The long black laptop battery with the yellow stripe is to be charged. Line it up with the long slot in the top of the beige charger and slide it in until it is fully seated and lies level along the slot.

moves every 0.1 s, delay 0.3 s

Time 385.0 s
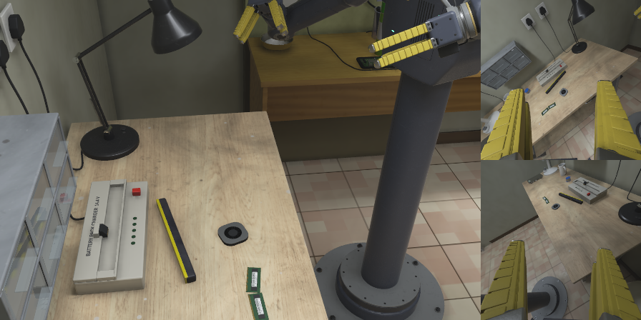C537 R509649600485554417414534538110e534681705 L561608480413547516534534588110e657640428

hold
L495504499500499499500
L487511496501498498500
L477520493503496497500
L468528490504494495500
L462532488504493494500
L459534487504493494500
L459535487504492494500
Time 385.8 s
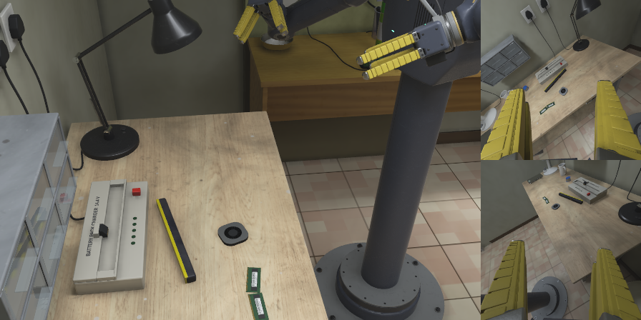C537 R509649600485554417414534538110e534681705 L554614478414549514532530590110e654642428

L459534487504492494500e469517508
L459534487504492494500
L459535487504491494500
L459535487503491495500
L459535487503491495460
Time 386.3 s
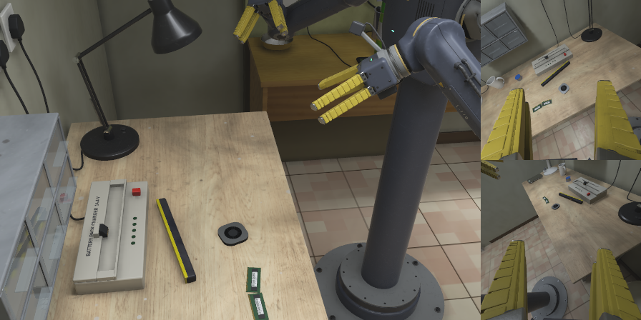C537 R509649600485554417414534538110e534681705 L532632472419558508523519595110e639650431

L459535487504491495460
L459534487504491495460
L458534487503491495500e470507512
L458535487503491495500e473496508
L459535487503491495460e474491506
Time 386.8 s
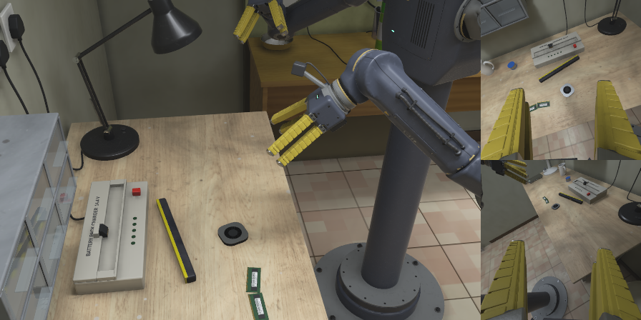C537 R509649600485554417414534538110e534681705 L511651465425566500510510599110e624657437

L459534486503490496460e472491508
L459534487503490496460e470491510
L459534487502490496466e468491512
L459534487502490496500e466489514
L459534487502491496500e464487517
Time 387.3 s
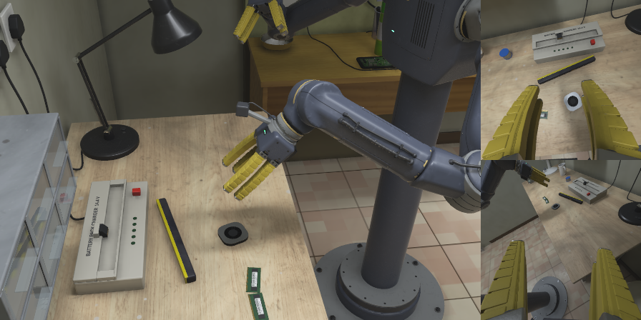C537 R509649600485554417414534538110e534681705 L488669458432573493494504600071e608656442

L459534486502491496500e462487520
L459534487503490497500e459491527
L462532488502490497500e459493530
L467528489501491497500e462493531
L475521491501493498500e469495528
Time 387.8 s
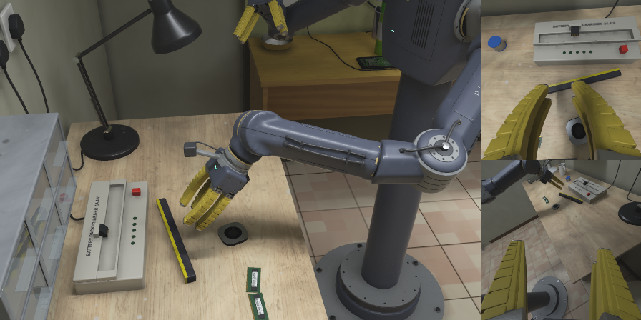C537 R509649600485554417414534538110e534681705 L467688451441579486478501597039e589650450

L483515495501495499500
L490508497
L495503499
hold
L500500500
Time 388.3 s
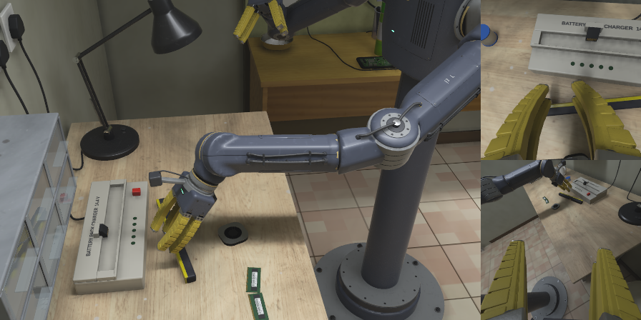C537 R509649600485554417414534538110e534681705 L453700447446582481466500594039e571647466

hold
L501505499
L502514498500499500500
L502518498
L500516499
L503511500
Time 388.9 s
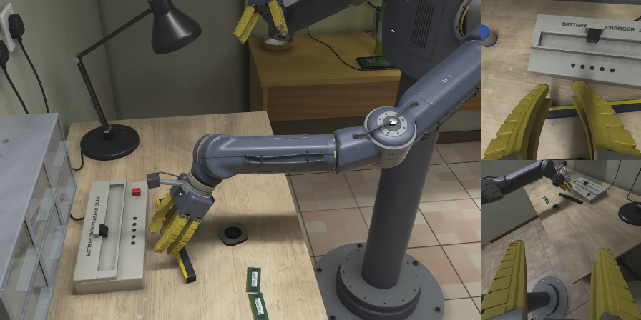C537 R509649600485554417414534538110e534681705 L452701447446582481466500594039e570648467

L507505502500499500500
L512501503500498500500
L514500505500497500500e514499484
L516501505500497500500e515497482
L517501505500497500500
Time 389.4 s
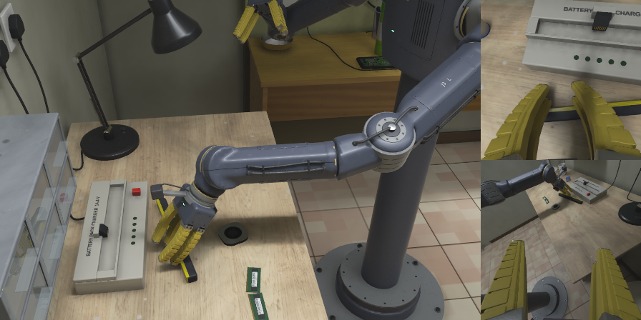C537 R509649600485554417414534538110e534681705 L454708446446582480464500593039e571651468

L516501505
L514501504500498499500
L511501503500498499500
L508501503500498500500e506497493
L506501502
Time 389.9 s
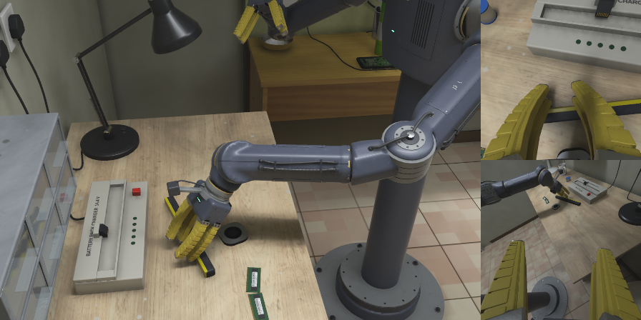C537 R509649600485554417414534537110e534681705 L462708449447582477460500592039e579652459

hold
hold
L499499500
L500492501499502498500
L500485501498505496500
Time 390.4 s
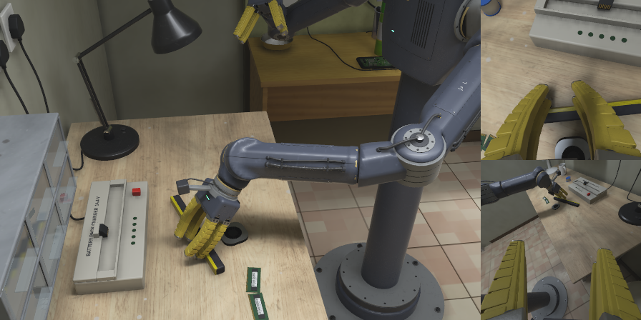C537 R509649600485554417414534538110e534681705 L466708450448582475457500590039e582651456

L501486502496511493500
L503493503494516489494
L503498503493519487500
L504499503494520487500
L504500503494521487500
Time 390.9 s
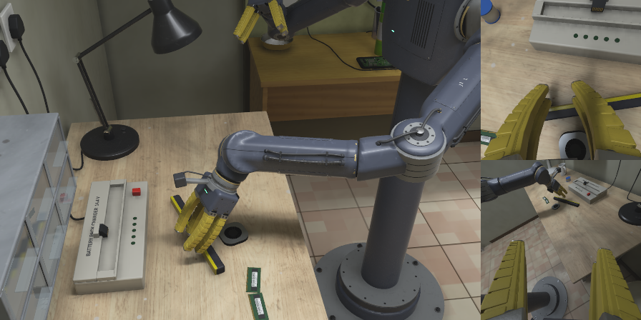C537 R509649600485554417414534538110e534681705 L467704451451584477465505593039e581646455

L504500503495522488500
L504500504496522488500
L504500503496521488500
L504500503496522488500
L504500504497523489500
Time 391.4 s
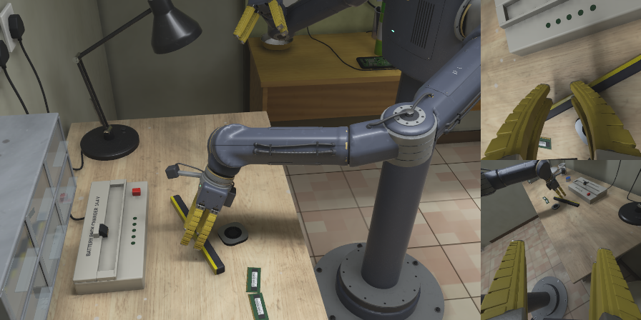C537 R509649600485554417414534538110e534681705 L468703453463591483504520598035e576639458

L504500503498522489500
L504500504499522489500
L503501504499523489500
L504502503500523490500
L504504503501522491500
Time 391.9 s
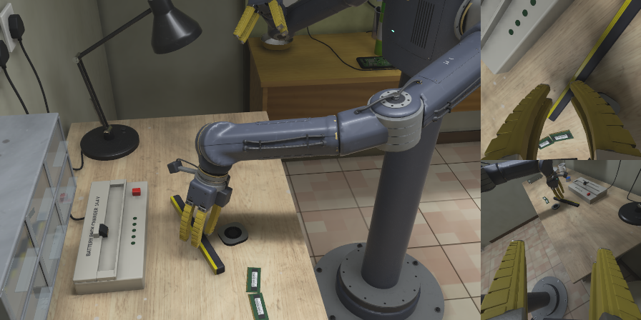C537 R509649600485554417414534538110e534681705 L471703454477597489547520586035e569633463

L504504503501521492500
L503506503501518493500
L502507502501515494500
L502514501501510496500
L501518501
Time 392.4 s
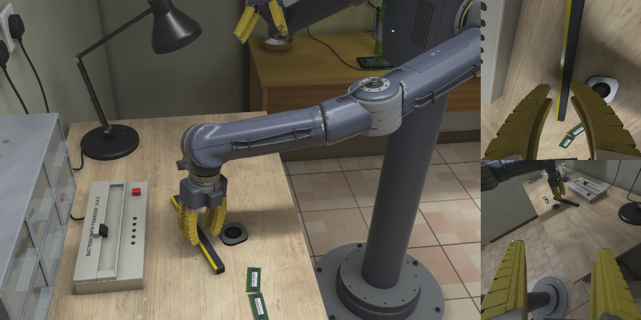C537 R509649600485554417414534538110e534681705 L473705456491600496580509559035e562631472

L500516500
L500511500
L500506500
hold
hold
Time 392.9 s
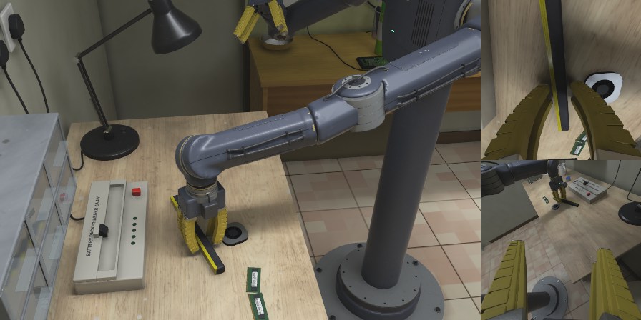C537 R509649600485554417414534538110e534681705 L474712456497600499588503547035e556636482

hold
L500500500500500500465
hold
hold
hold
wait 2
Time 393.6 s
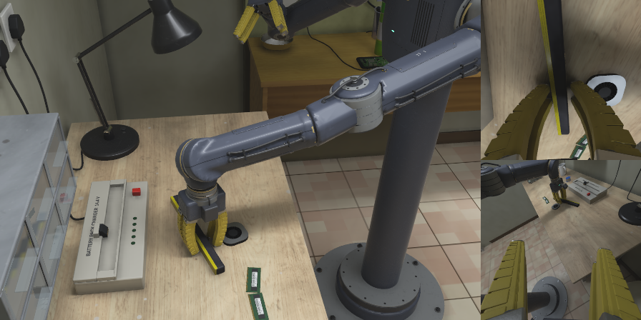C537 R509649600485554417414534538110e534681705 L474713457497600499588503547035e556637483

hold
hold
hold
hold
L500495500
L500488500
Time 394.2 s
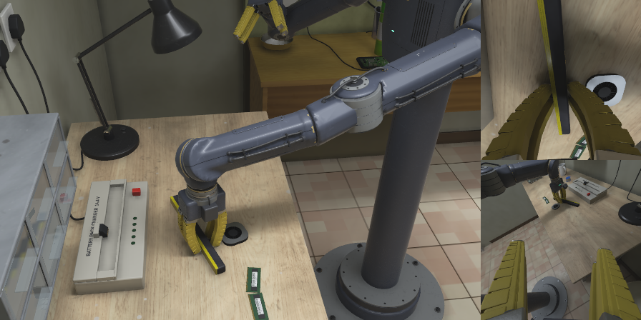C537 R509649600485554417414534538110e534681705 L474713457497600499588503547023e556637483

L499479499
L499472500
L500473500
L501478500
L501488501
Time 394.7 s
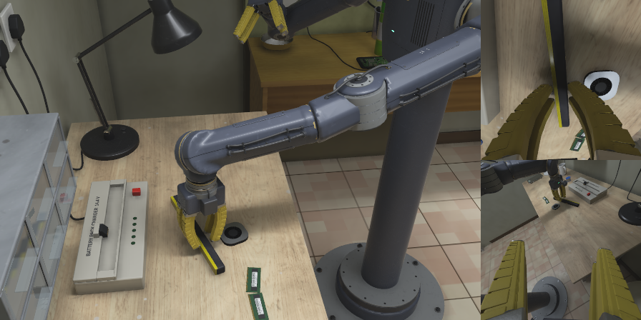C537 R509649600485554417414534537110e534681705 L473707456497600498588504547026e557634480

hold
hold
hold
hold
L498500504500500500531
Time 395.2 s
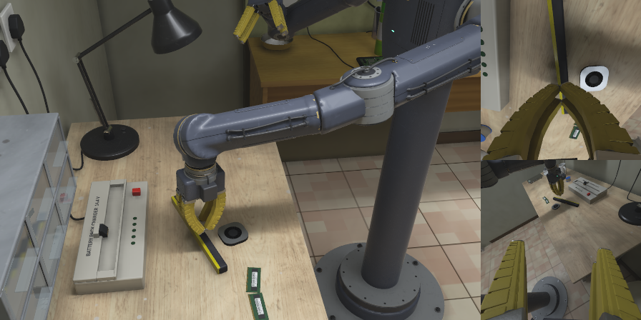C537 R509649600485554417414534538110e534681705 L473699457497600499588504547000e559628476

L497501509
L495503514
L494507516
L495514514
L497519509
L499520503
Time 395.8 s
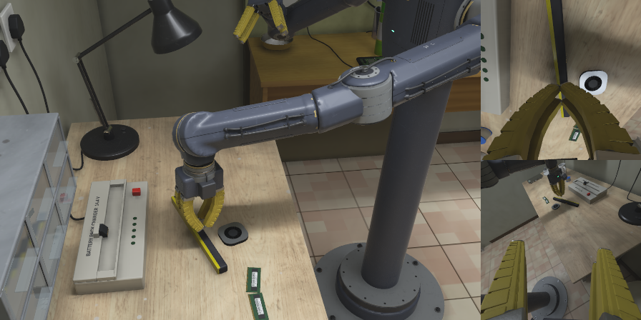C537 R509649600485554417414534538110e534681705 L472700460497600499588503547001e558628477

L500519501
L500516500
L500513500
L500509500
L499506500
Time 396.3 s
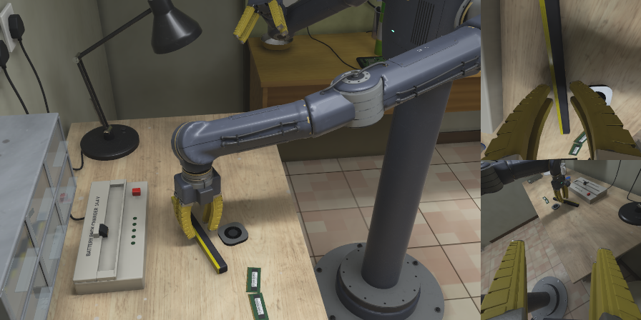C537 R509649600485554417414534538110e534681705 L471708464497600499588503547033e556634482

hold
hold
L500501500
hold
hold
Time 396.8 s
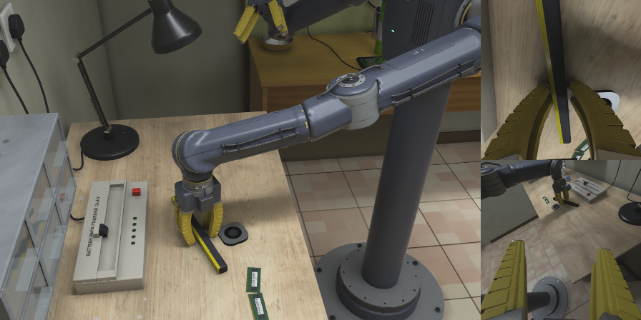C537 R509649600485554417414534538110e534681705 L471713464497600499588503547033e555636485

hold
L500500500500501500467
hold
hold
hold
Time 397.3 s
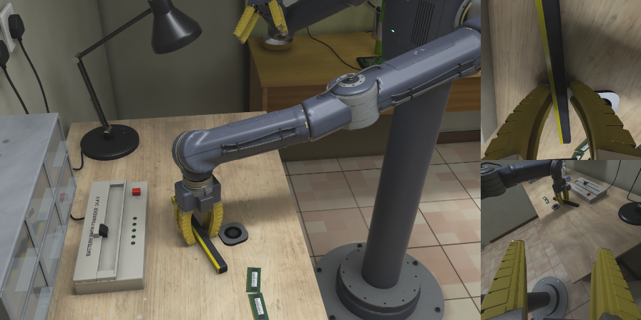C537 R509649600485554417414534538110e534681705 L471713464497600499588503547033e555636485

hold
hold
hold
hold
L500498500
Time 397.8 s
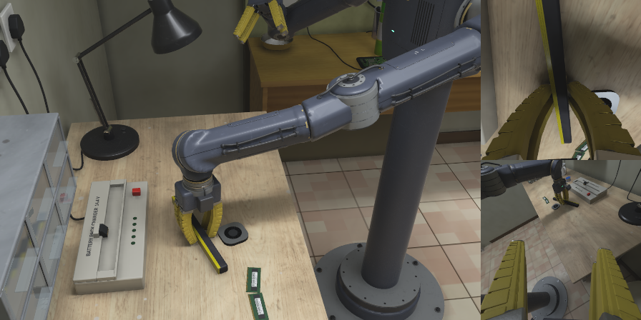C537 R509649600485554417414534538110e534681705 L471713464497600499589503546023e555636485

L500494500
L500488500
L500482500
L500478500
L500477499
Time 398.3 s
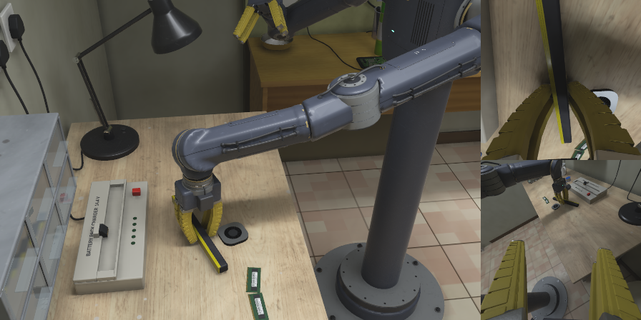C537 R509649600485554417414534538110e534681705 L471712464497600499589503546023e555636484

L500478500
L500483501
L500490500
hold
hold
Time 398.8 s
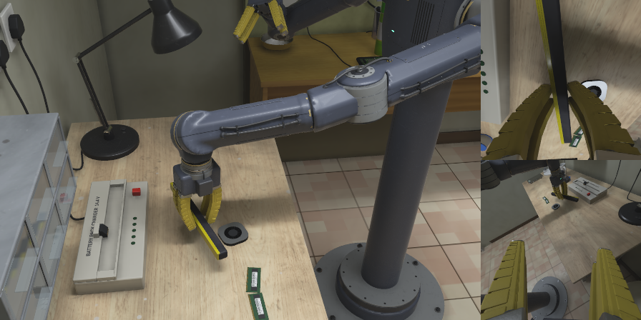C537 R509649600485554417414534538110e534681705 L471701464497600499589503546023e557629479

L499498500500495500500
L498495500500491501500
L496492500500486503500
L495491500500482504500
L492491500501478505500
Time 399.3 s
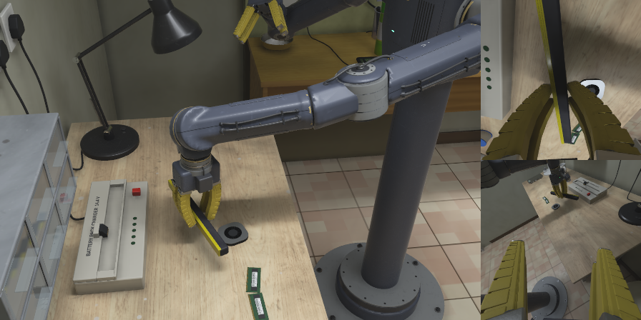C537 R509649600485554417414534538110e534681705 L471699464497600499586503550023e557627479

L490492501502476506500
L490492500502476507500
L489492500502476507500
L488493500503476508500
L488493501504476508500
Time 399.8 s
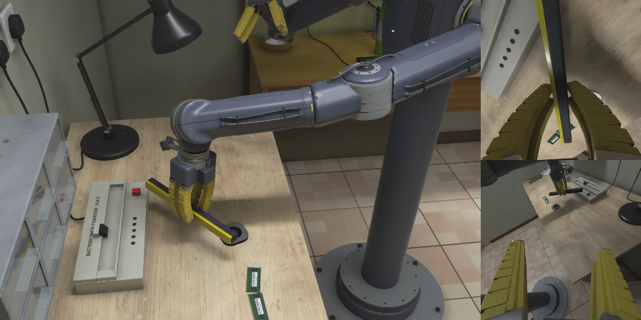C537 R509649600485554417414534538110e534681705 L467695464490600498565508576023e558626477

L488494500504476508500
L487493500505476508500
L487494501506476509500
L487493500506477509500
L486493500506477510500
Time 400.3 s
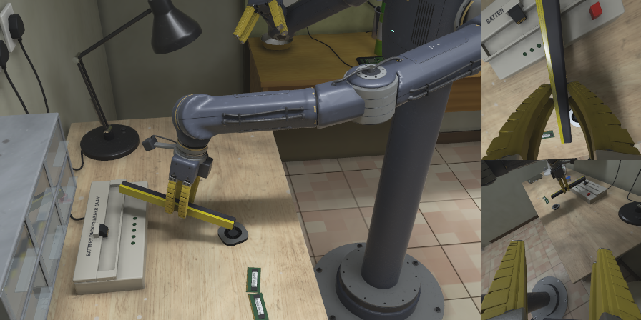C537 R509649600485554417414534538110e534681705 L460692464477597496520508598023e559626474

L485492500507477510500
L486493500508478510500e503509498
L486493500509478510500
L485495501509478510500
L485494500509479510500
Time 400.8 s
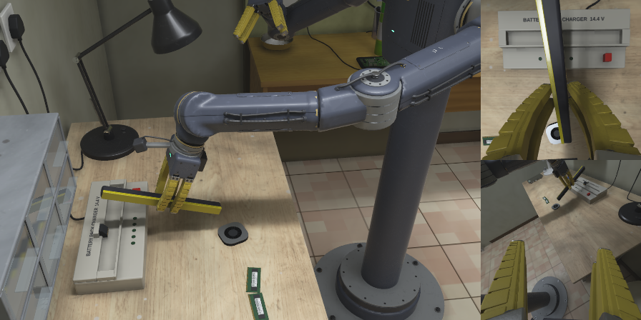C537 R509649600485554417414534538110e534681705 L453688464463593495476496597023e561628473

L485496501510479511500
L485497500511479511500
L484498500512480511500
L483498501513481511500
L484501500513481512500
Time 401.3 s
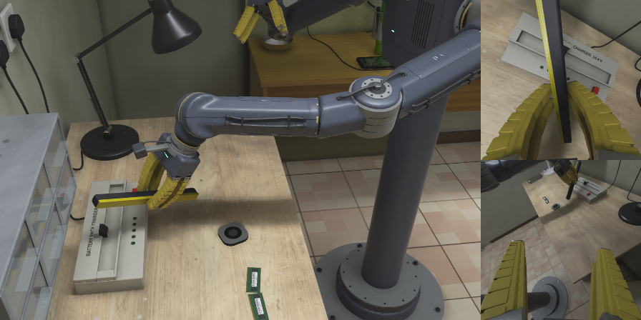C537 R509649600485554417414534538110e534681705 L446686465450586494446475580023e562633473

L484502500513481512500
L484505501514482512500
L483506501515483512500
L484508500515483512500
L484508500515484512500
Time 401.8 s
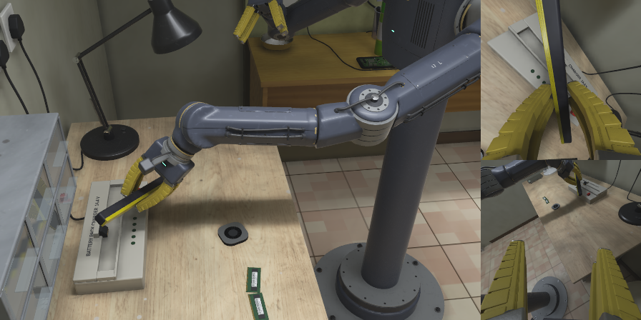C537 R509649600485554417414534538110e534681705 L436686465435575492430444544023e561639475

L485509501514486511500
L487508500512489509500
L490507501510492507500
L493504500507494505500
L496502500503497503500
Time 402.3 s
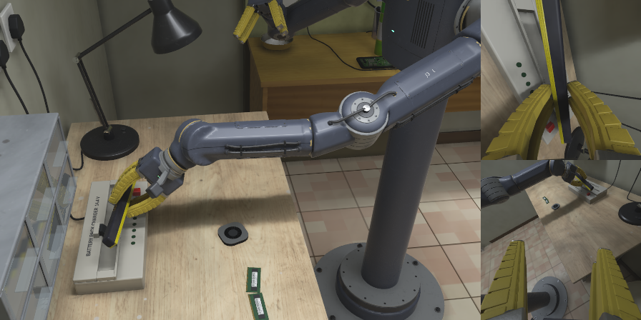C537 R509649600485554417414534538110e534681705 L428690465423563491436423505023e559647482

hold
hold
L500500500500500500500
hold
hold
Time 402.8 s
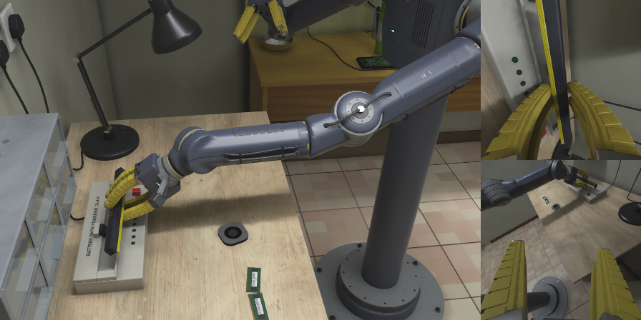C537 R509649600485554417414534538110e534681705 L425692465420559491442419494023e557649487

L499505500
L497511500
L497513500
L499510500
L500506499
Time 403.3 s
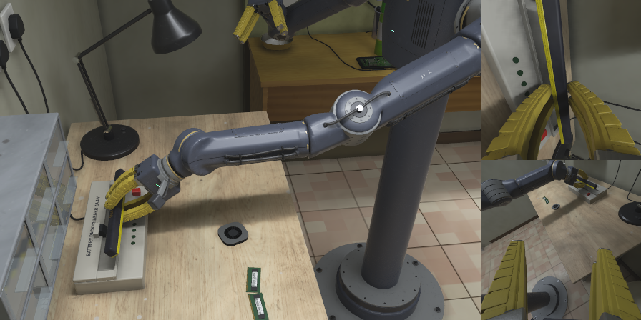C537 R509649600485554417414534538110e534681705 L425694465420559491442419494023e557649488

L500502499
hold
hold
L500502499
L500504499500500500510
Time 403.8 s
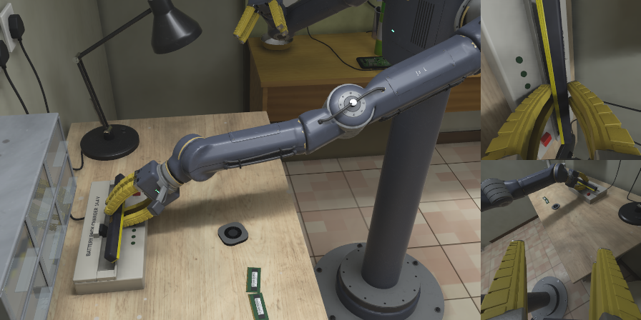C537 R509649600485554417414534538110e534681705 L424697465420559491441419494023e554648493

L500504499500500500507
hold
hold
hold
hold
hold
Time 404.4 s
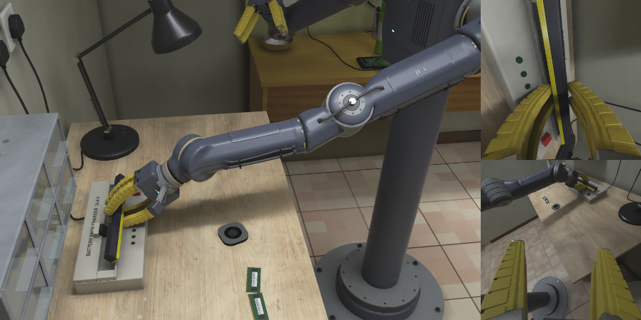C537 R509649600485554417414534538110e534681705 L424697465420559491442419494028e553647494

hold
L502492499
L504478499500500500540
L509463501500500500540
L514456505500500500540
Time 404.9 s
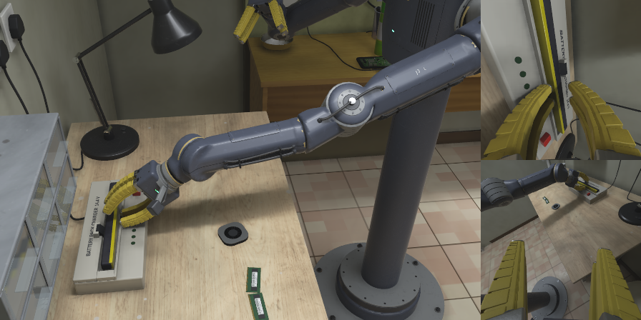C537 R509649600485554417414534538110e534681705 L424697465420559491441419494029e553647494

L520454507500500500540
L524456507501500500540
L525462507501500500540
L523470507500501500537
L518480506
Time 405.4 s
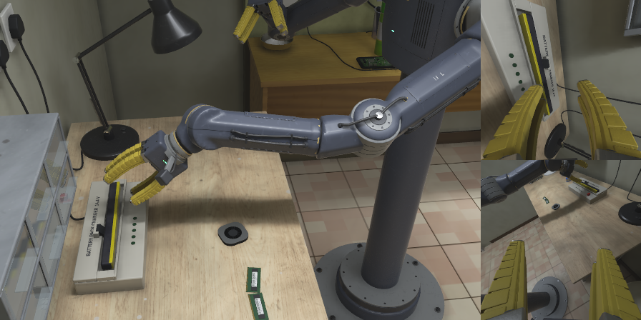C537 R509649600485554417414534537110e534681705 L430679466420559490442419494059e564647475

L512487504
L506494503
hold
hold
L500500499
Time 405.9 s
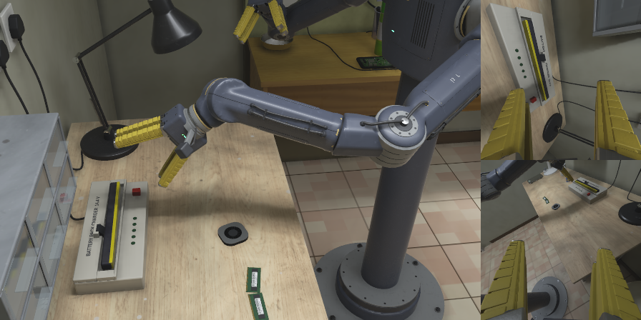C537 R509649600485554417414534537110e534681705 L441664470419559491442419494110e572644463

hold
hold
hold
hold
hold
hold
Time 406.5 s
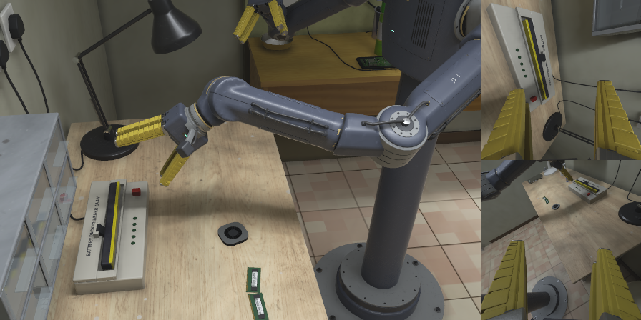C537 R509649600485554417414534538110e534681705 L441664470420559491442419494110e573644463

hold
hold
hold
hold
hold
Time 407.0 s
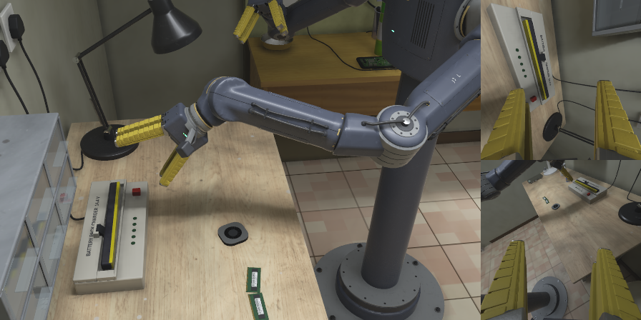C537 R509649600485554417414534538110e534681705 L441664470420559491442419494110e573644463

done
